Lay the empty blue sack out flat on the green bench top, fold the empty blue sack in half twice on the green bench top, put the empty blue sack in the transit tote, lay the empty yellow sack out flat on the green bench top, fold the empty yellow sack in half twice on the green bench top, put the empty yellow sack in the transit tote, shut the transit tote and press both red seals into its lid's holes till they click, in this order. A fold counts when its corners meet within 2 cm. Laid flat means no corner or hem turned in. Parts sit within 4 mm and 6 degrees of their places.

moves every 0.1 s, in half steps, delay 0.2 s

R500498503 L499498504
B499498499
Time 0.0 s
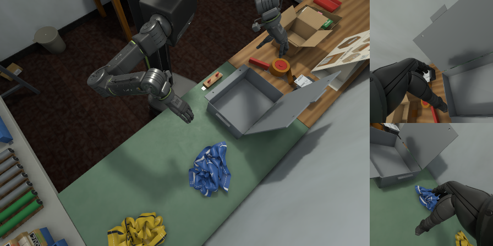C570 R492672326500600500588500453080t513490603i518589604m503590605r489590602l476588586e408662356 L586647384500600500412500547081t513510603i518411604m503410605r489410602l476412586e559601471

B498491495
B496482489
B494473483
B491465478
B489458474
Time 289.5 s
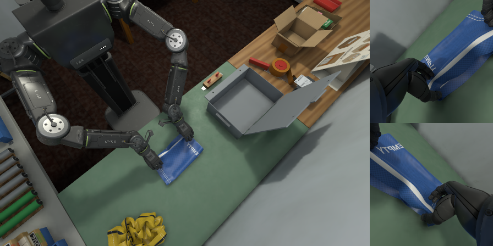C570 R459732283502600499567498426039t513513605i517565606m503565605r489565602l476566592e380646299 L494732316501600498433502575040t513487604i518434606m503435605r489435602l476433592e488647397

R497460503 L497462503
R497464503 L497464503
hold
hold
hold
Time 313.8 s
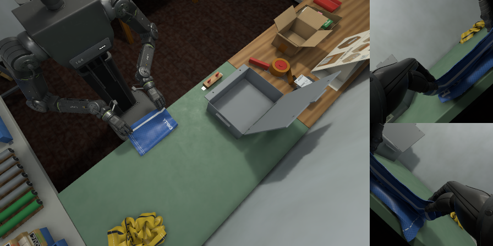C570 R424721320546582464565442450000t512533606i518544606m504542608r489538603l477540592e314698355 L460721353530582451457557570000t512468606i516458605m503458606r489462602l477460592e443697466

hold
hold
Le514496500
Le552486495
Le593472487
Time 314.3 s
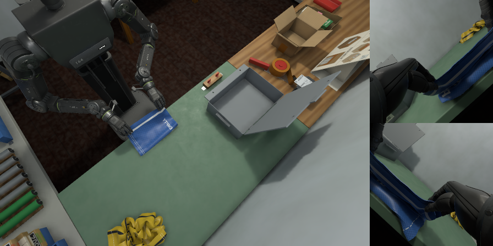C570 R424721320545582465565443450000t512533606i518544606m504542608r489538603l477540592e313698354 L460721353530582451457557570000t512468606i516458605m503458606r489462602l477460592e443697466

Le617458477
Le622450468
Le617446460
Le609444453
R499498501 Le599442446
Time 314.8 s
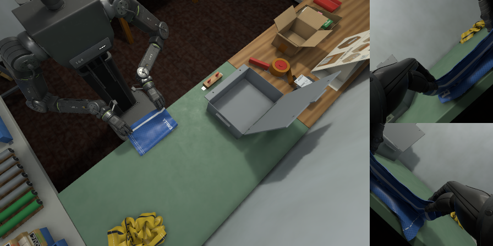C570 R424721320545582465565443450000t512533606i518544606m504542608r489538603l477540592e313698354 L460721352530582451457558569000t512468606i516458605m503458606r489462602l477460592e459692463

Le589440442
Le581440436
Le574438432
Le568438427
Le562436421
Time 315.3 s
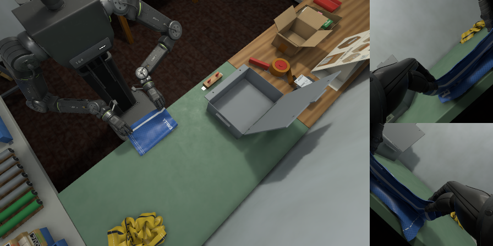C570 R424721320545582465565443450000t512533606i518544606m504542608r489538603l477540592e314698354 L460721353530582451457558569000t512468606i516458605m503458606r489462602l477460592e478681452

Le554436416
Re498494470 Le538446431
R500498503e497482428
Re502468388
Re509458370
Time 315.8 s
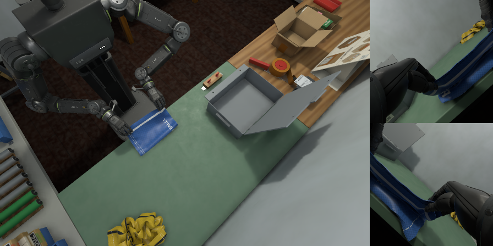C570 R424721320545582465565443450000t512533606i518544606m504542608r489538603l477540592e313698354 L460721353530582451457558569000t512468606i516458605m503458606r489462602l477460592e489669437

R497500500e517452367
Re527448371
Re536444379
Re543442389
Re551440399
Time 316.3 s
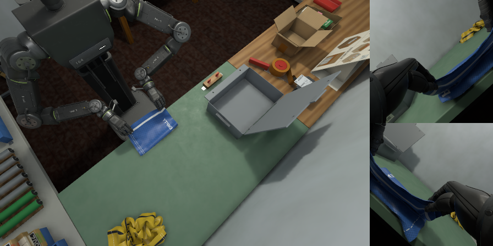C570 R424721320545582464564442450000t512533606i518544606m504542608r489538603l477540592e315691331 L460721353530582452457557570000t512468606i516458605m503458606r489462602l477460592e490667435

R497500500e556438407
Re562438415
Re568436424
Re574436429
Re581434436
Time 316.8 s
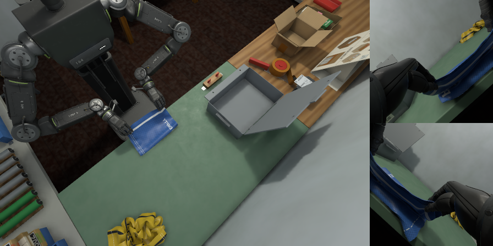C570 R424721320546582464564442450000t512533606i518544606m504542608r489538603l477540592e325680311 L460721353530582452457557570000t512468606i516458605m503458606r489462602l477460592e490667435

R500494500503500503500e573438448 L501494501503500503500
R500474497510500515500e549436455 L503474500513500510500
R501452496519500527500e526434461 L504452496526500517500
R504436496526500536500e512432464 L504436496534500522500
R504430496529500539500e511428466 L504428496540500525500
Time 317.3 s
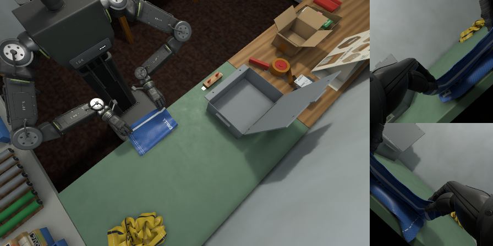C570 R424719320543584466566445448000t512533606i518544606m504542608r489538603l477540592e338668299 L461719353528584454455554572000t512468606i516458605m503458606r489462602l477460592e491666435

R504426496529498539500e512426470 L504426496541500526500
R504426499529498539500e516424471 L504426496541500526500
R504426499529498539500e519422474 L503426497541500526500
R503424497530500540500e526410475 L501424499541502526500
R501416499530500540500e532390478 L501416499541500526500e519400469
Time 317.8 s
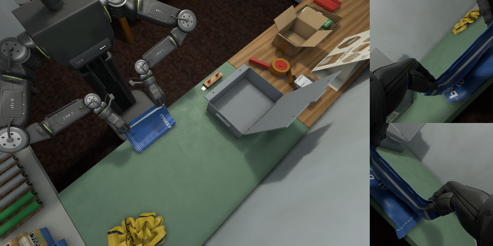C570 R424706319520597484576475440000t512533606i518544606m504542608r489538603l477540592e341654292 L461706352513597479448525582000t512468606i516457605m503458606r489462602l477460592e496654433

R500404500530500540500e534368482 L500404500541500526500e518376467
R497386503529500539500e522402488 L499384501541500526500e509350464
R494372506529500539500 L494370506541500526500e498336473
R490362510529500539500e520322517 L492360509541500526500e486332480
R488358513528498538500e518294531 L488358513540500525500e473338488
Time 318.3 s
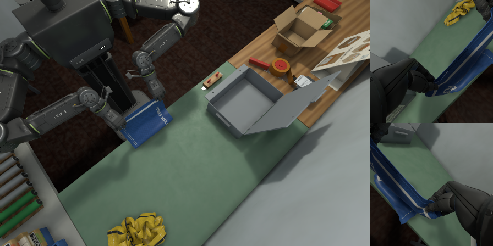C570 R424691319496600503579505438000t512533606i518544606m504542608r489538603l477540592e346633288 L461691352498600504447495585000t512468606i516457606m503458606r489462602l477460592e500634427

R483356517525500532500e505288547 L482356519534500522500e462346499
R478354523522502526500e488328555 L476358524529500519500e454356511
R471360530516502521500e479358563 L471360530521500515500e445366522
R469372532512502517500e474382561 L469372532517500511500e444382526
R476410524e481420546 L478410523e457420522
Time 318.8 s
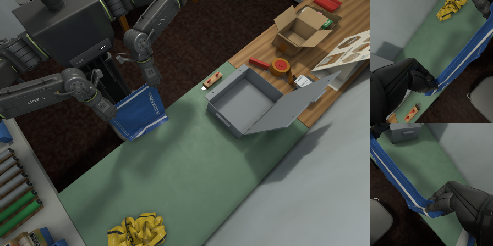C570 R421661323472594522574535443000t512533606i518544606m504542608r489538603l477540592e348601293 L458661356481594530451465580000t512468606i516457606m503458606r489462602l477460592e495602426

R488448513504500507500e491456527 L489450514
L497482506
hold
hold
hold
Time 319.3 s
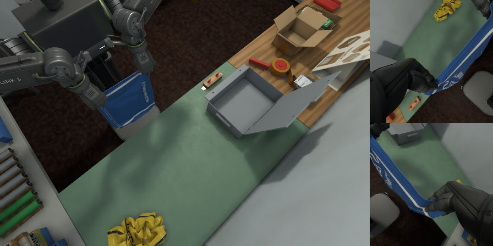C570 R417647327467591526572542444000t512533606i518544606m504542608r489538603l477540592e344585302 L454647360478591535453458577000t512468606i516457606m503458606r489462602l477460592e488587430

hold
hold
hold
hold
hold
